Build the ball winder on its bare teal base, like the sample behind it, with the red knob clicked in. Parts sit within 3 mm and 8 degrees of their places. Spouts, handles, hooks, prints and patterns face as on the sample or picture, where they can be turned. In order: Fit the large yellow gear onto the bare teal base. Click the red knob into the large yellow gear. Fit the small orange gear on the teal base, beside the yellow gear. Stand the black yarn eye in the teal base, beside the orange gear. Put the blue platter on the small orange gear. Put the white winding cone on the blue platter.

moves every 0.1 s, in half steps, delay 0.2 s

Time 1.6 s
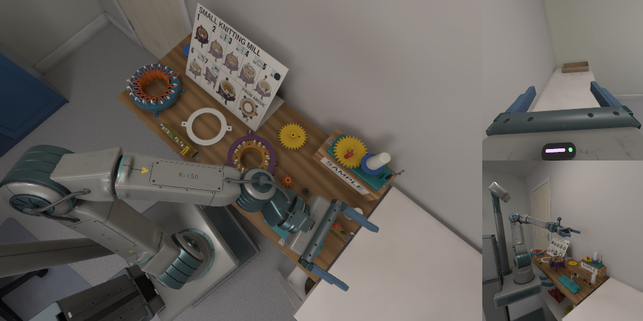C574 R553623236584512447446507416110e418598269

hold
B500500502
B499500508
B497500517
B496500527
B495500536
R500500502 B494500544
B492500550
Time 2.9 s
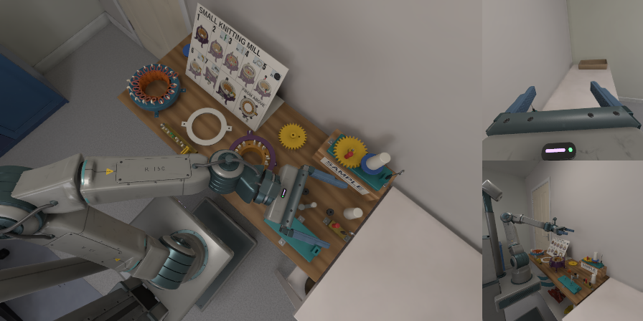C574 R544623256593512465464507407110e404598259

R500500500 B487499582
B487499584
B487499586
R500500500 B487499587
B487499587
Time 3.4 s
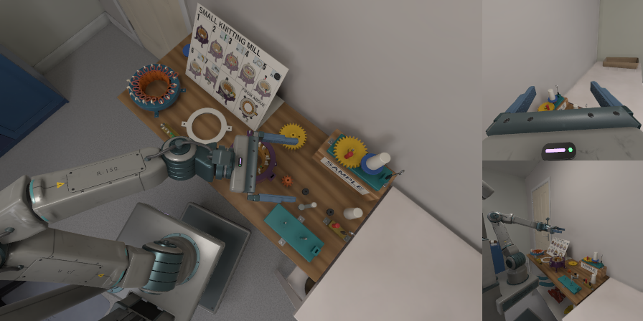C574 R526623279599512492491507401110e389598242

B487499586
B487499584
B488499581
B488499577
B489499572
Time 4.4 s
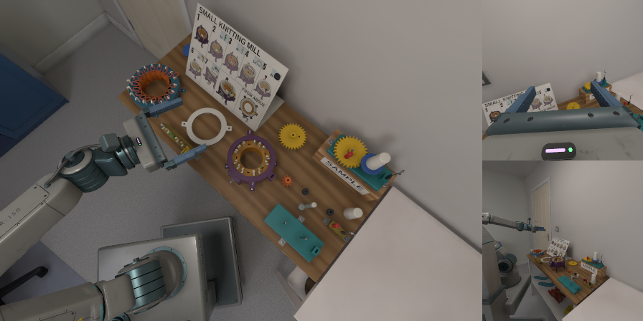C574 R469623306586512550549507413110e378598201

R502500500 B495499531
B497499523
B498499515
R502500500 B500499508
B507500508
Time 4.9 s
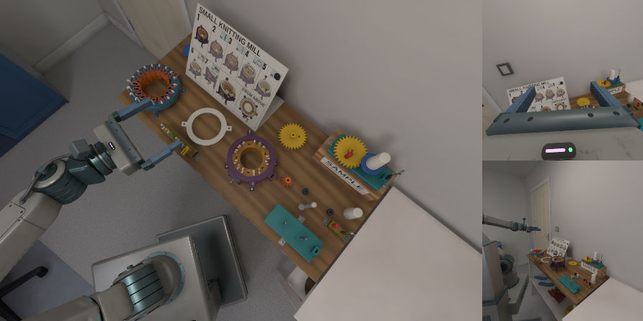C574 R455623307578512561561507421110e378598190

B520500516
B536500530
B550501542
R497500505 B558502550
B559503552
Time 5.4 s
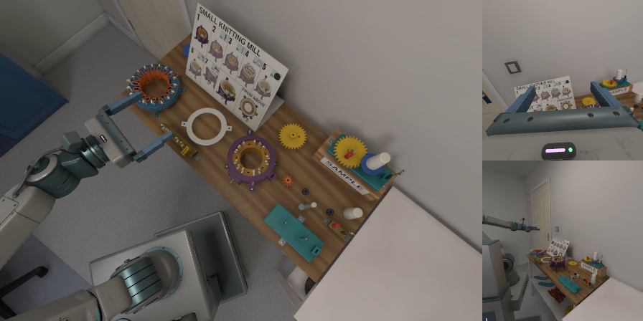C574 R448623314575512565564507424110e376598195

B555503549
B547502541
R502500498 B534502529
B518501516
R505498495
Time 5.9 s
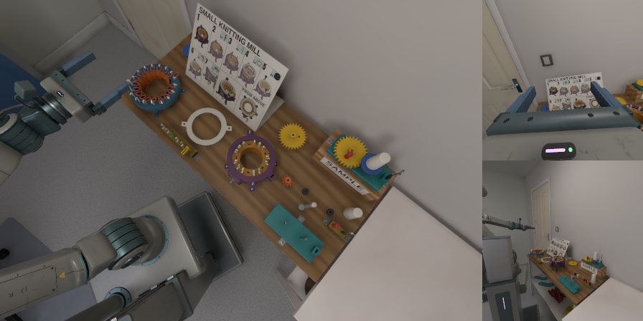C574 R417623343564512576576507435110e366598212

hold
R502500500
hold
hold
hold
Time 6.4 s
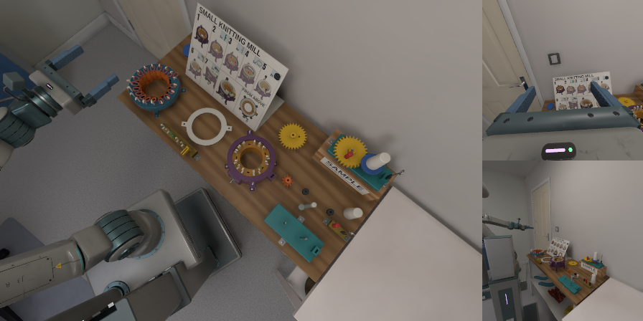C574 R412623346562512578578507437110e365598215

hold
R502502500
R510506500498500500500
R520514500496500503500
R541530501493500505500
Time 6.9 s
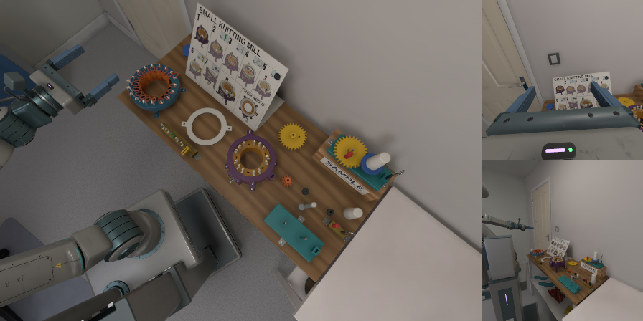C574 R412623346562512578577507437110e364598215

R561544499491498506500
R579554498489498508500e505488530
R587562497485498509500e523476537
R591566498485498509500e554462541
R591566500485498509500e571458544
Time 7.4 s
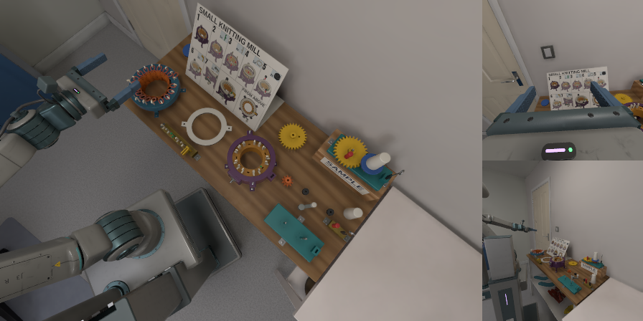C574 R424631346561520577578506437110e365597219

R591564498486498511500e576460547
R591564498486500511500e574466552
R589564498485498509500e571472556
R589564498485498509500e562478564
R589564498485498509500e565482566
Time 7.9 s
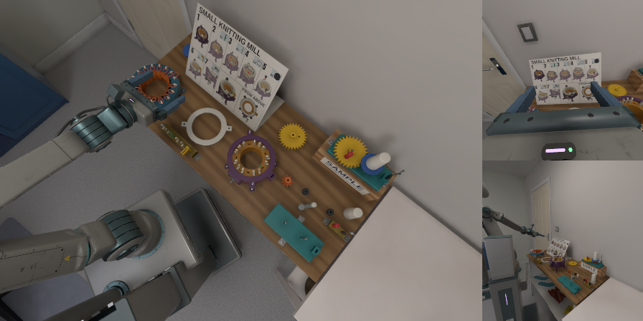C574 R448649345557535574578505438110e382587231

R589564500485500509460e576486563
R569552502489500506460
R533526500494500501460
R504504499498500498469
hold
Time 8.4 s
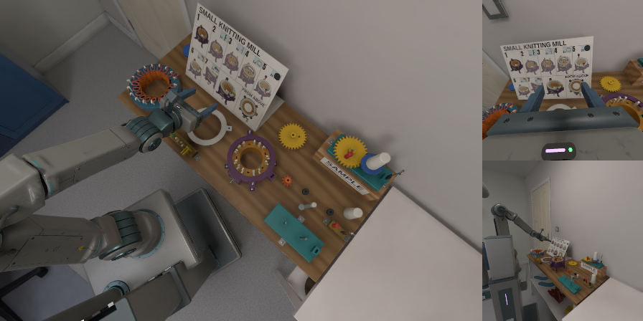C574 R471665345553549569578503438070e401582247

hold
hold
hold
R500498500
R504496499
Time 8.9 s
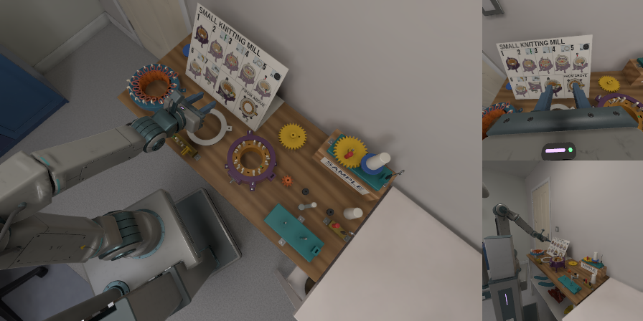C574 R472666345553549569578502438039e402582247

R506494499500502500500
R508492499500502498500
R510488498500504498500
R513484496499504496500
R517482495497504496500
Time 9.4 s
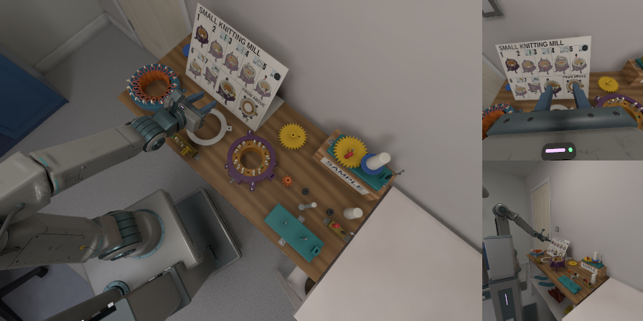C574 R473665345554549568578502437039e401582247

R519480494497504496500
R522476496497506496500
R521474494497506494500
R521474494497506494500
R523472494497506492500
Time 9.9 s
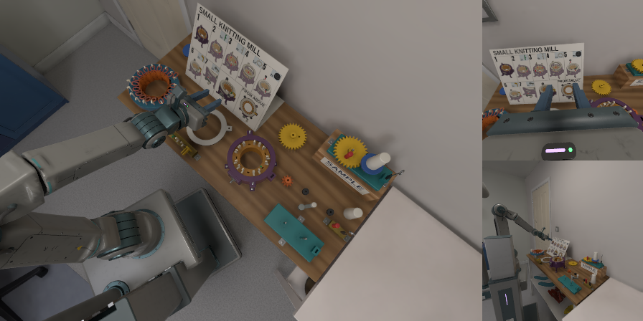C574 R477660344558548565575498434039e398583247

R525472493497506492500
R525472493495506493500
R525474493493508495500
R526472497493508493500
R524476498493506493500
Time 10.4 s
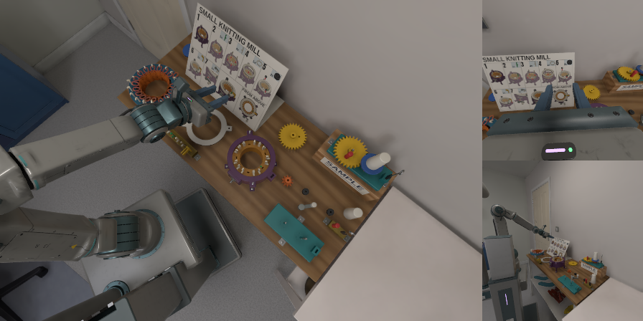C574 R483652342565547560571492430039e392584250

R526480499491504496500
R526482499489504496500
R525486504489506496500
R525492506489504496500e481514552
R528498507487504498500e490516557
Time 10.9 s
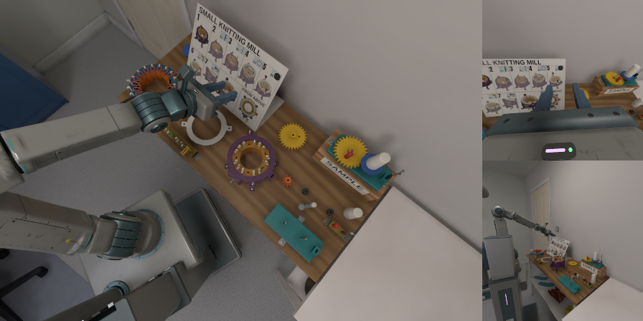C574 R490646341570548553567482428039e385586259

R530504509487502498500e496516558
R532510510486502501500e501518561
R535518512486502501500e507520564
R537526514486500502500e516520564
R539532513487500504500e522522565
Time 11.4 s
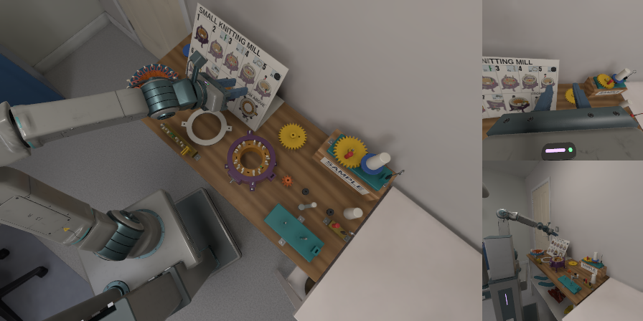C574 R497646343572552545564473428039e382590274

R541538513487500506500e530522564
R543544513487498508500e537522560
R545550510488496510500e543524559
R546554506488496510500e549524556
R548560506490498512500e556524551
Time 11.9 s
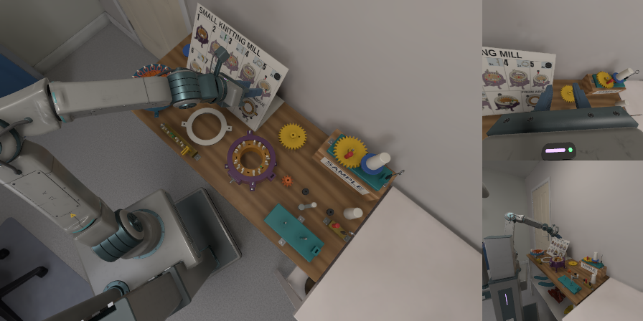C574 R508655347570561538566467432039e389596291

R547562504492498514500e561524546
R549564499492496514500e564526541
R546566498495496515500e567526535
R546566494497496515500e570526530
R545564492499496514500e569524524
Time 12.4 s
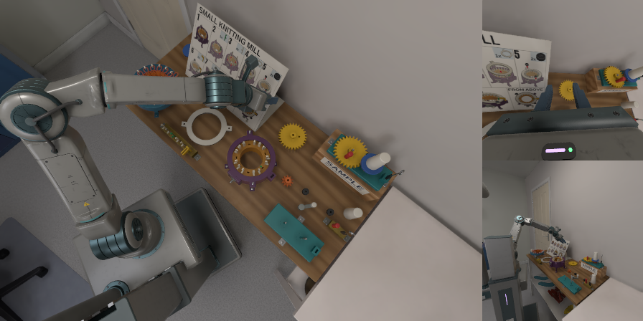C574 R521671348561572534571469437039e404603305

R543562490501496514500e571524520
R541562489503496516500e572522513
R538558487504496513500
R536554487504496513500
R532548488506498511500
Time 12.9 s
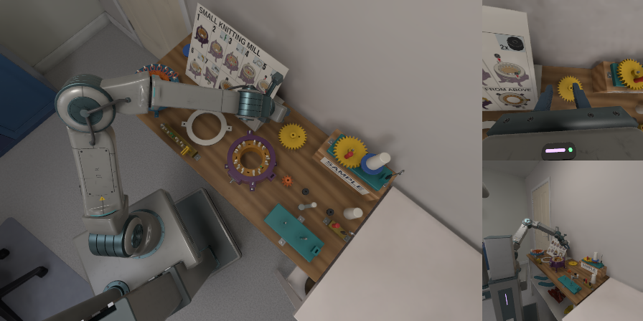C574 R531687346551579534576477440039e423610311

R532544486506498511500
R528540485506498511500
R526536485508498509500
R522532488507498507500
R520526488507500507500e540510487
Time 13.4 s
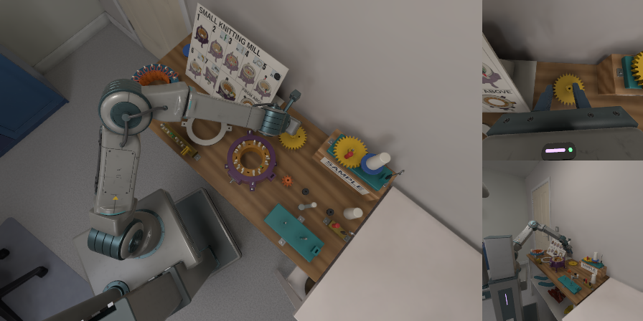C574 R540700343541583539580489441039e438615311

R517522491505500505500e534508488
R515518491505500505500
R509514492
R507510495502500502500
R504506497502500502500
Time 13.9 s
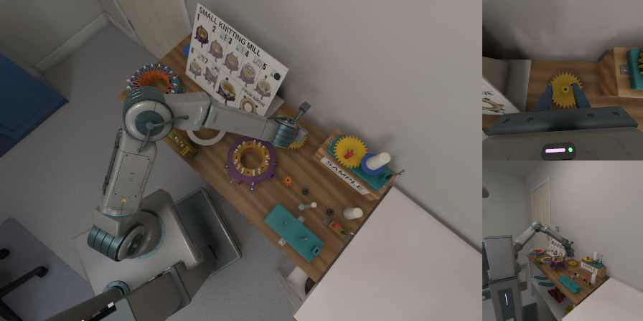C574 R546708340535583545581498441039e448618309

hold
hold
hold
R502508500
R502518502
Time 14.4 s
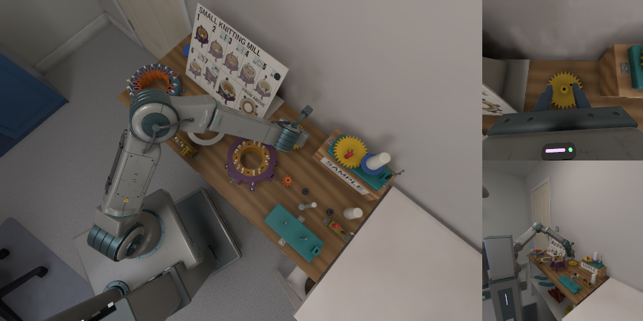C574 R547710339533582546581500441039e450619308

R503532504
R503540504
R503544504
R503544504
R503544504
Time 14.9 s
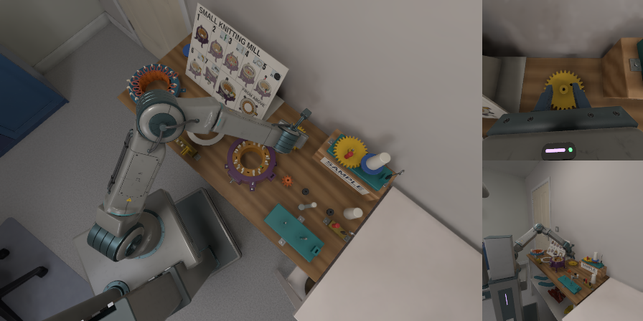C574 R548717340533582546581500441039e452623310

R505542505
R505538503
R501534504
R500526502
R502518502
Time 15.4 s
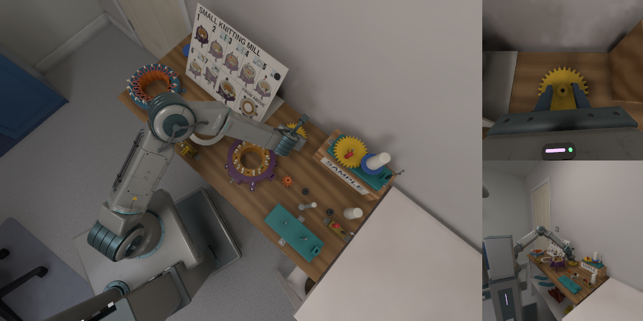C574 R549727341533582546581500441039e456629312

hold
hold
hold
R498500500500500500461
hold
hold
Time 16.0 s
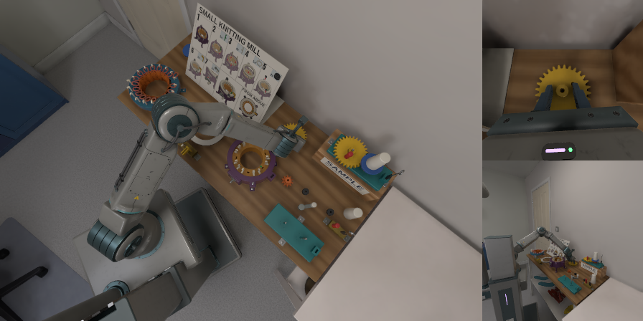C574 R549731341534582546581500441039e458631313

hold
R500500500
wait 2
R499490496
R500476490500502500500
R500454476500510500500
R500438464500518500500
